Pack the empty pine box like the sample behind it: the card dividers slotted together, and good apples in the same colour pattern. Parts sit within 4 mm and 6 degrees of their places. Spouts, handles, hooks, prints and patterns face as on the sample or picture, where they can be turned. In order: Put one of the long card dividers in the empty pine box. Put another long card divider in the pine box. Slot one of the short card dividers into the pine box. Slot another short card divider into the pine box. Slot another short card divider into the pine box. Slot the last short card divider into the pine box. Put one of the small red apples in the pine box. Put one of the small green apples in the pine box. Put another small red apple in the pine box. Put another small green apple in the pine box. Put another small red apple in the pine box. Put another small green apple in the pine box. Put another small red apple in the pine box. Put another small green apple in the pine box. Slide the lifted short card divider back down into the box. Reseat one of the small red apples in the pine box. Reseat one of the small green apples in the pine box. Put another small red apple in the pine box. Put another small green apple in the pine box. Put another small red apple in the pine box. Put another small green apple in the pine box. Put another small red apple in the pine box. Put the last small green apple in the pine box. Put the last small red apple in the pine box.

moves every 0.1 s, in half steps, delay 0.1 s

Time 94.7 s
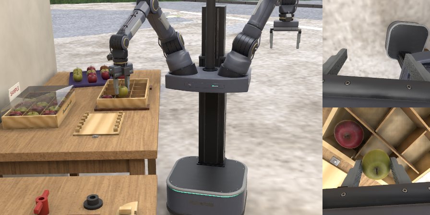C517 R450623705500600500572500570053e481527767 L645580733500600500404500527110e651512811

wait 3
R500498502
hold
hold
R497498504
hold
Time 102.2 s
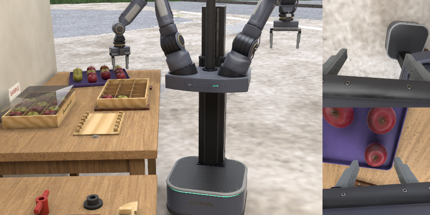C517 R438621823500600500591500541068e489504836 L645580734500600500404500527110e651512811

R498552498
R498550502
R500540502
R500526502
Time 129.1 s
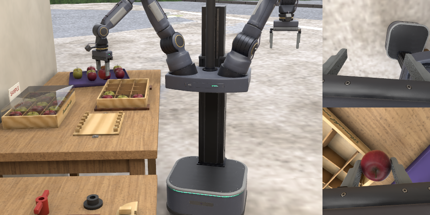C517 R420617775499600500423500564053e471511811 L645580734500600500404500527110e651512811

R559490400500506500500
R559490400498506498500
R559488402498506498500
R559488402498506500500
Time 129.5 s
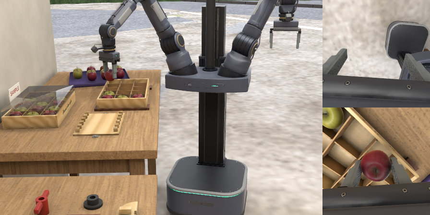C517 R432615754500600500426500568053e473511803 L645580734500600500404500527110e651512811

R559490402500506500500
R556498408500506500500
R550510417500506500500
R539530435
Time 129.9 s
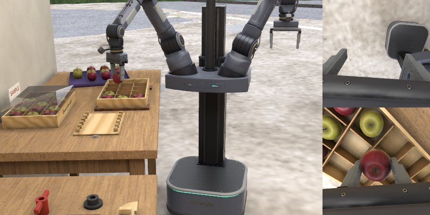C517 R442614736500600500429500570053e475514793 L645580734500600500404500527110e651512811

R527546456
R513548480
R505542493
R500524502
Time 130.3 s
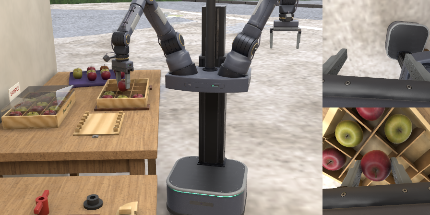C517 R450622724500600500430500572053e475518783 L645580733500600500404500527110e651512811

hold
hold
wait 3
R497498504
hold
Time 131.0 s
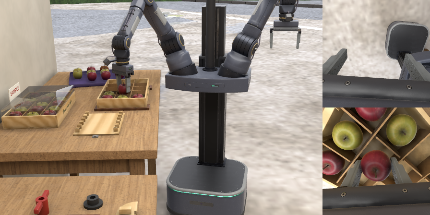C517 R450625724500600500430500572053e475520781 L645580734500600500404500527110e651512811

hold
hold
R500500502
R502504502
R502508502
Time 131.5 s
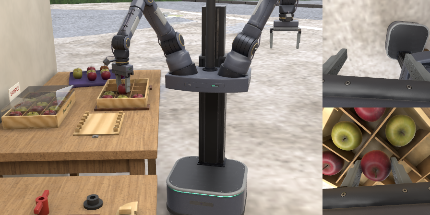C517 R450625724500600500430500572053e475520781 L645580734500600500404500527110e651512811

R502510502
R500510502
R500510502
R500510502
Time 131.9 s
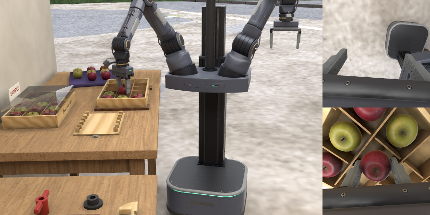C517 R450627724500600500430500572053e474520781 L645580734500600500404500527110e651512811

R502510502
R502510500
R500510500
R500510502
